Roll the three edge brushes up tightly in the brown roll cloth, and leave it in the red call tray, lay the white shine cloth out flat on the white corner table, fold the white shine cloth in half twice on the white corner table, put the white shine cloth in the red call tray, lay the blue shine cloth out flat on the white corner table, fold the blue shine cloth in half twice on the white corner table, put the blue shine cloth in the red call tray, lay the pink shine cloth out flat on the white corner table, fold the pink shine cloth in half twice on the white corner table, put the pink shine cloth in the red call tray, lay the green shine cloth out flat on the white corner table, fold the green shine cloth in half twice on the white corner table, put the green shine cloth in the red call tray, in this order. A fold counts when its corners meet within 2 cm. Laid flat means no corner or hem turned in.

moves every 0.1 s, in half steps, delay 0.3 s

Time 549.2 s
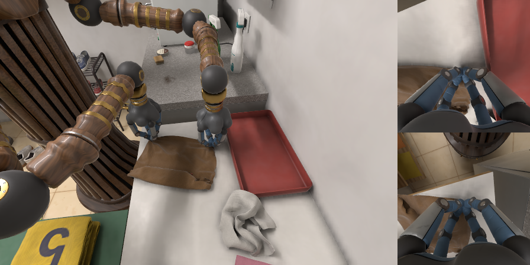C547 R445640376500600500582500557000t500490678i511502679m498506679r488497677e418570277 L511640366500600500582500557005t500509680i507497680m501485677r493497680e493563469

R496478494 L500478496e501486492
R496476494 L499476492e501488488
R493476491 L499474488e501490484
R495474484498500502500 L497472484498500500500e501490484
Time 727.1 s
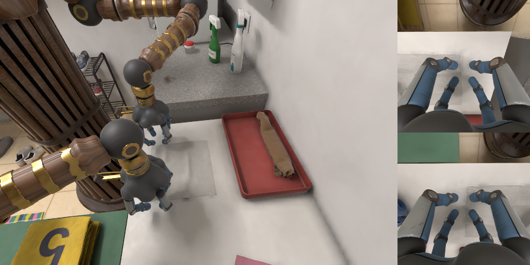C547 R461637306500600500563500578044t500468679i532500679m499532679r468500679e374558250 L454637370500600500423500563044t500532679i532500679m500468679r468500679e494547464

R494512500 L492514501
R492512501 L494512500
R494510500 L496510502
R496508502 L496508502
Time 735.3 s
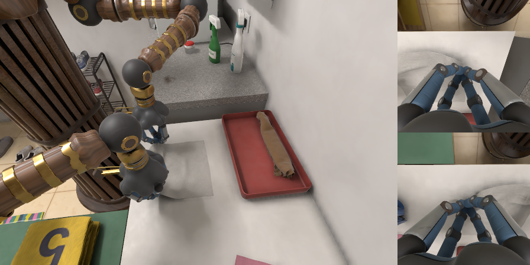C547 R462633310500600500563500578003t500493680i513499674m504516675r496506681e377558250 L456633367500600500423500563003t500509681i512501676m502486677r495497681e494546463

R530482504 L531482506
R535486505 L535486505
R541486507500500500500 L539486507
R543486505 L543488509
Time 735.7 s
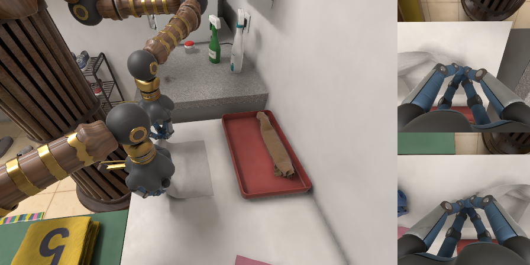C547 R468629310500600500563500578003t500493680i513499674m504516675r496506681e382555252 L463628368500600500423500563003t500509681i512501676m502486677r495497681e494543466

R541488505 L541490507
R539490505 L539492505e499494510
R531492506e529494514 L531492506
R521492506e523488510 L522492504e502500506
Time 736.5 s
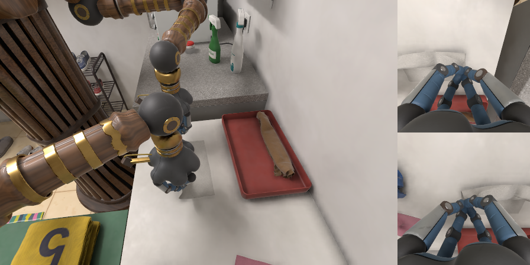C547 R483625311499600500563500578003t500493680i513499674m504516675r497506681e394553257 L477625369500600500423500563003t500509681i512501676m502486677r495497681e494540471

hold
hold
hold
hold
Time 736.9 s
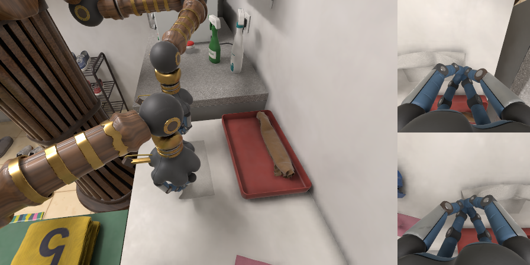C547 R483625311500600500563500578003t500493680i513499674m504516675r497506681e394553257 L477625369500600500423500563003t500509681i512501676m502486677r495497681e494540471

hold
hold
hold
hold
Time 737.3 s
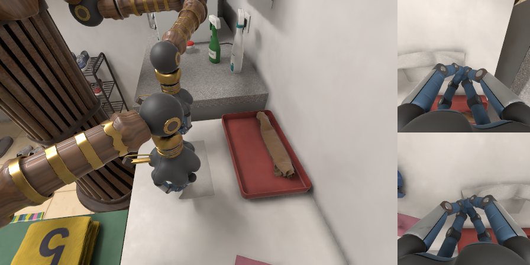C547 R483625311500600500563500578003t500493680i513499674m504516675r497506681e394553257 L477625369500600500423500563003t500509681i512502676m502486677r495497681e494540471

hold
hold
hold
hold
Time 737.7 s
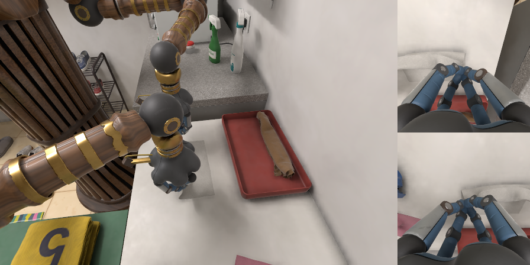C547 R483625311500600500563500578003t500493680i513499674m504516675r497506681e394553257 L477625369500600500423500563003t500509681i512502676m503486677r495497681e494540471

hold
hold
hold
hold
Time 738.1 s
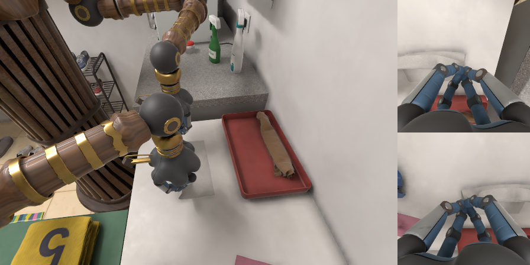C547 R483625311500600500563500578003t500493680i513499674m504516675r497506681e394553257 L477625369500600500423500563003t500509681i511502676m503486677r495497681e494540471

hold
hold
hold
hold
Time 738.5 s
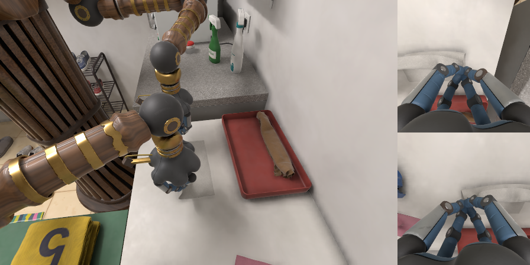C547 R483625311500600500563500578003t500493680i513499674m504516675r497506681e394553257 L477625369500600500423500563003t500509681i511502676m503486677r495497681e494540471

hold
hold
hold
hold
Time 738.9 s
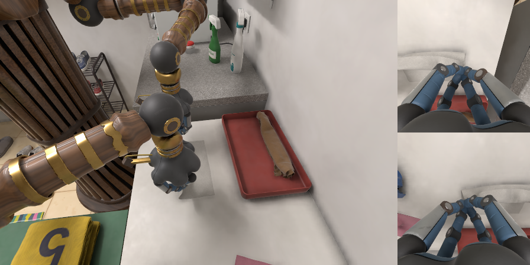C547 R483625311500600500563500578003t500493680i513499674m504516675r497506681e394553257 L477625369500600500423500563003t500509681i511502676m503486677r496497681e494540471

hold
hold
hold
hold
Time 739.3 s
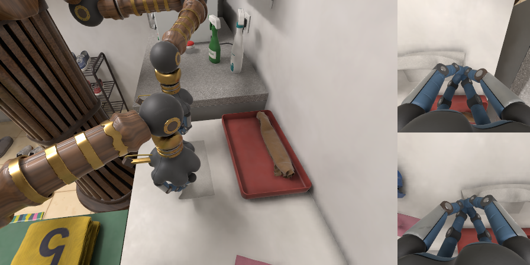C547 R483625311500600500563500578003t500493680i513499674m504516675r497506681e394553257 L477625369500600500423500563003t500509681i511502676m503486677r496497681e494540471

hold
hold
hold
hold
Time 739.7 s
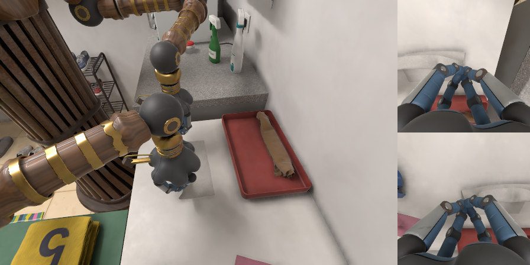C547 R483625311500600500563500578003t500493680i513499674m504516675r497506681e394553257 L477625369500600500423500563003t500509681i511502676m504486677r496497681e494540471

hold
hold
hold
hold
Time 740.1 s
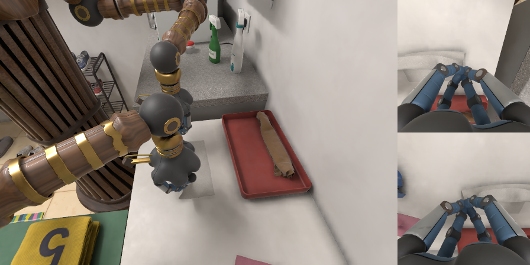C547 R483625311500600500563500578003t500493680i513499674m504516675r497506681e394553257 L477625369500600500423500563003t500509681i511502676m504486677r496496681e494540471

Lm496527482
hold
hold
hold
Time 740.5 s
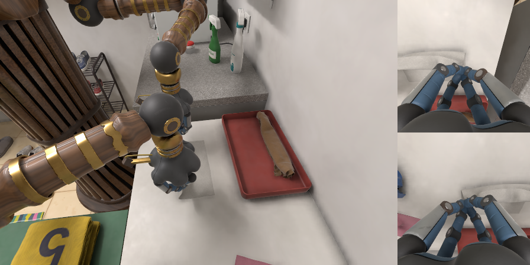C547 R483625311500600500563500578003t500493680i513499674m504516675r497506681e394553257 L477625369500600500423500563003t500509681i511502676m504486677r496496681e494540471

hold
hold
hold
hold
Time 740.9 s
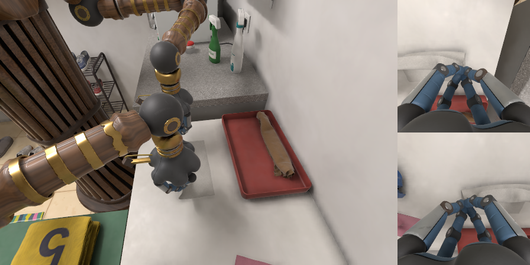C547 R483625311500600500563500578003t500493680i513499674m504516675r497506681e394553257 L477625369500600500423500563003t500509681i511502676m504486677r496496681e494540471

hold
hold
hold
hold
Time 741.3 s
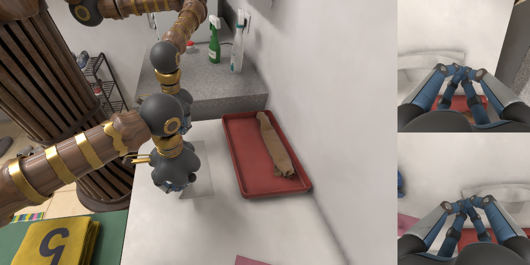C547 R483625311500600500563500578003t500493680i513499674m504516675r497506681e394553257 L477625369500600500423500563003t500509681i511502676m504486677r496496681e494540471

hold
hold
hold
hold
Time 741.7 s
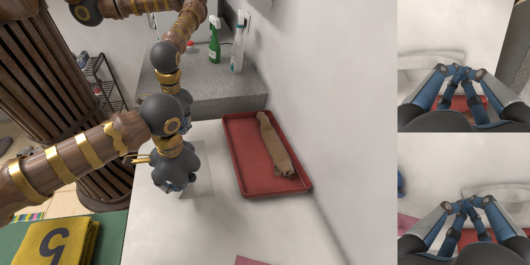C547 R483625311500600500563500578003t500493680i513499674m504516675r497506681e394553257 L477625369500600500423500563003t500509681i511503676m504486677r496496681e494540471

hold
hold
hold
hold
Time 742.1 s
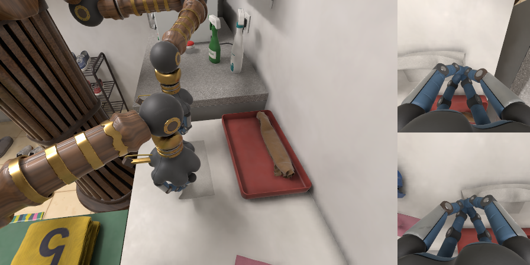C547 R483625311500600500563500578003t500493680i513499674m504516675r497506681e394553257 L477625369500600500423500563003t500509681i511503676m504486677r496496681e494540471

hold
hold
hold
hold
